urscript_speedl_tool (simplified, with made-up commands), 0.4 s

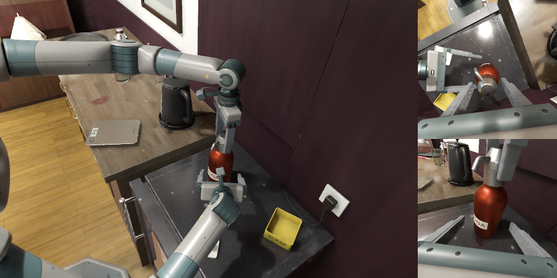R 76 755 622, 3 51 86, 100 0 -4, 128. L 77 625 673, -1 100 0, -28 0 96, 80. Base. Camera 855, 3 68 74, 100 -4 0

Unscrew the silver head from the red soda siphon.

right: speedl(in_tool([-0.019, 0.000, 0.121, 0.00, 0.00, 0.00]), a=5)
right: rq_move(0)
left: speedl(in_tool([0.001, 0.000, 0.025, 0.00, 0.00, 0.00]), a=5)
left: rq_move(96)
set_base([0.000, 0.000, 0.000])
